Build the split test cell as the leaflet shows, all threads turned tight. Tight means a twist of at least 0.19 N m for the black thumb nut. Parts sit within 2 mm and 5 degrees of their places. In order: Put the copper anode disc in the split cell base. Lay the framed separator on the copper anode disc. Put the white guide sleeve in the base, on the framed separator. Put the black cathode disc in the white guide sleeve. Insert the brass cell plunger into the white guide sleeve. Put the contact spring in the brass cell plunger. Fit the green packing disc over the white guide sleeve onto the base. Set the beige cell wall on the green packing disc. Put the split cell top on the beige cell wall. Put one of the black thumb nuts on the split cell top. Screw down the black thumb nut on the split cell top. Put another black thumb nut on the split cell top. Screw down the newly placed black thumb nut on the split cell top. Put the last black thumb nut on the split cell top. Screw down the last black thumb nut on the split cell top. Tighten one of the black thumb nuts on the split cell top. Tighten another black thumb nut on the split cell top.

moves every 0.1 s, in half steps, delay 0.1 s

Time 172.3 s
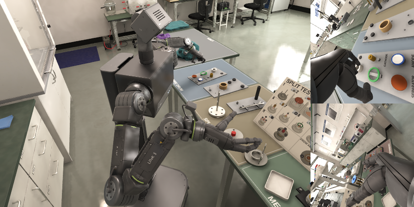C537 R555601352592495540540527412081t513490603i518589604m503590605r489590602l476588586e460655340 L569685614505600508403503525031t513490591i513431591m505464562r492466555l482467550e488624576

L475524482491502507500
hold
hold
hold
hold
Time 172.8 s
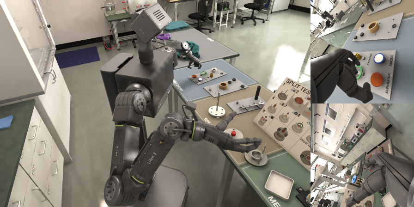C537 R555601352592495540540527412081t513490603i518589604m503590605r489590602l476588586e460655340 L563691610500600500403500526031t513490591i513431591m505464562r492466555l482467550e486623575

R498506498 L500504500
R498520498e498518500 L500518500e500520500
R498536500e498536500 L500534500e500536500
R500548500e500546498 L498546500e498548500
R500542500e502544498 L498542498e498544500
R498528498e500530498 L498528498e498530500
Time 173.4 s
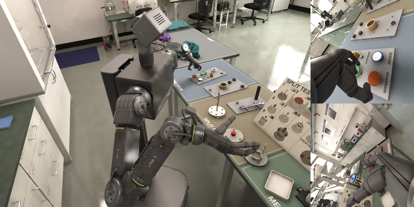C537 R555607352591495540540527412081t513490603i518589604m503590605r489590602l476588586e460662340 L563697610500600500403500526031t513490591i513431591m505464562r492466555l482467550e486630575

hold
R498504498
hold
hold
L500508500
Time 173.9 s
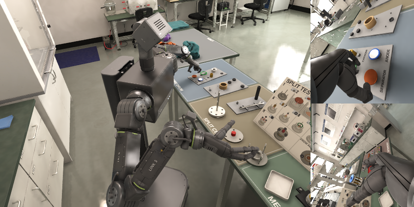C537 R555609352592495540540527412081t513490603i518589604m503590605r489590602l476588586e460663340 L563699610500600500403500526031t513490591i513431591m505464562r492466555l482467550e486631575

L500518500
L502534500500498500500
L502544500
L500544500
L500534500
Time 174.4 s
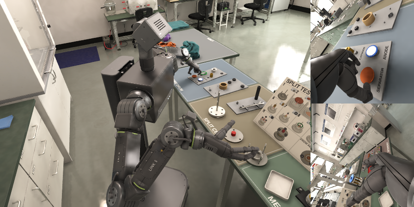C537 R555609352592495540540527412081t513490603i518589604m503590605r489590602l476588586e460663340 L563706610500600500403500525031t513490591i513431591m505464562r492466555l482467550e488635575

L500520500
L500510500
hold
L498500500
hold
Lt501495500i501505500
hold
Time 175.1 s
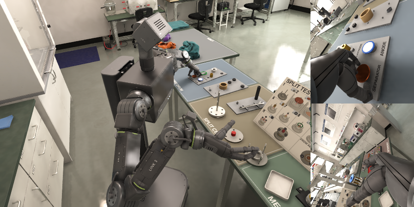C537 R555609352592495540540527412081t513490603i518589604m503590605r489590602l476588586e460663340 L563709610500600500403500525030t513490591i513431591m505464562r492466555l482467550e489637575

Lt501495500i501505500
Lt500497500i500505500
Lt500501500i500501500
Lt500498499i500503499m500500499r500500499l500500499
Lt500496499i501504498m500500497r500500497l500500498
Ll501500498
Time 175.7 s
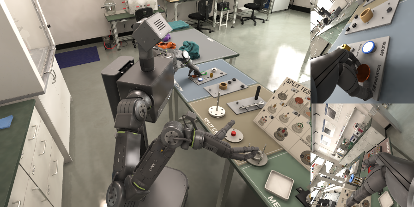C537 R555609352592495540540527412081t513490603i518589604m503590605r489590602l476588586e460663340 L563709610500600500403500525024t513486591i514437591m505464562r492466555l482467550e489637575

Lt500495499i500505499m500500497r500500498l501500498
Li500505499m500500497r500500498l501500498
Lr500500498l500500498
Lm500500497r500500498l500500498
hold
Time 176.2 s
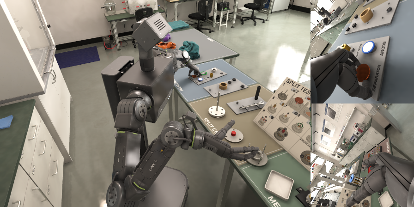C537 R555609352592495540540527412081t513490603i518589604m503590605r489590602l476588586e460663340 L563709610500600500403500525022t513485590i514437591m505464556r492466551l482467546e489637575

Lm500500498r500500498l500500498
hold
L498492498m500499498r500499498l500499498
L500484498
L501466496500502500500
L504450488500504500500
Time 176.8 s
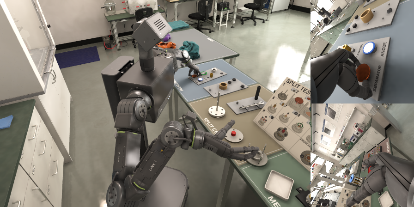C537 R555609352592495540540527412081t513490603i518589604m503590605r489590602l476588586e460663340 L563708610500600500403500525023t513485590i514437591m505463553r492465548l482466543e489637575

L516444466500510500500r499499499l500499499
L528444442500516500500
L545454412500526500500
L556460394500532500500
L562466380498536500500
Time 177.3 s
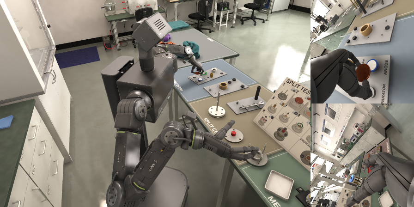C537 R555609352592495540540527412081t513490603i518589604m503590605r489590602l476588586e460663340 L570696597500600501407500538023t513485590i514437591m505463553r491465547l482465542e488629576

L562470376498536500500
L563470374498538500500
L563470374498538500500
L561470374498538498500
L559472374498536498500
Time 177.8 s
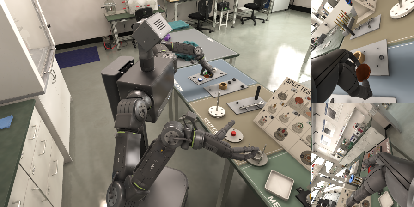C537 R555610352592495540540527412081t513490603i518589604m503590605r489590602l476588586e460663340 L583690571500600500421500561023t513485590i514437591m505463553r491464547l482465542e496625578

L551480372500536500500
L544486367500536500500
L536492364500538500500
L530496363498538500500
L528496363498538500500
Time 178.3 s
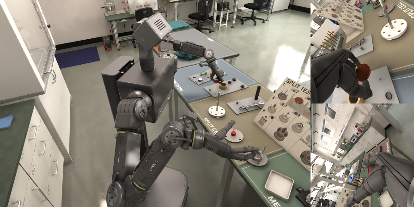C537 R555610352592495540540527412081t513490603i518589604m503590605r489590602l476588586e460663340 L592688544500600501440499580023t513485590i514437591m505463553r491464547l482465542e511623579

L526498362498536500500
L526498362498536500500
L527498360498536498500
L529498361498536498500
L529498361498536498500
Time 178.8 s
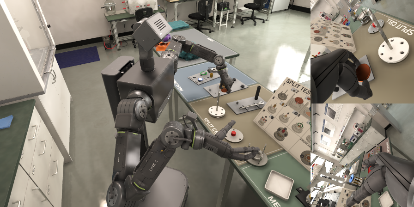C537 R555610352592495540540527412081t513490603i518589604m503590605r489590602l476588586e460663340 L598688518500600500460500592023t513485590i514437591m505463553r491464547l482465542e527623577

L526498362500536500500
L526498362500536500500
L526498362500536500500
L526498362498536500500e612504421
L526498362498538500500
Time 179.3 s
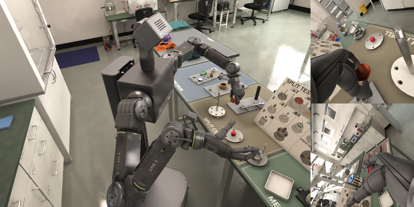C537 R555610352592495540540527412081t513490603i518589604m503590605r489590602l476588586e460663340 L605688486499600500488500599023t513485590i514437591m505463553r491464547l482465542e556626563

L526496362498538498500
L524496362498536498500
L518498361498536498500
L510498362500536498500e574512380
L500498360498536500500e564506377
